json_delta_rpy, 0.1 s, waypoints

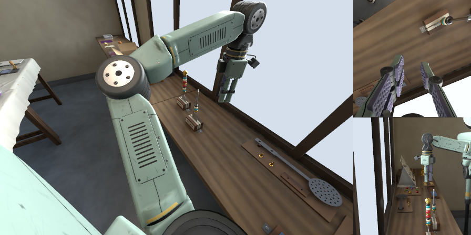R 702 94 1053, 1 1 -100, 85 53 1, 30. Base. Camera 228 41 1338, 64 36 -68, 49 -87 0

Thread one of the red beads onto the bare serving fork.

{"arm": {"position": {"x": -38.9, "y": -113.9, "z": -30.0}, "rotation": {"roll": -0.2, "pitch": 0.4, "yaw": 20.3}}, "base": {"forward": -0.4, "left": 0.2, "turn_left": 0.0}}
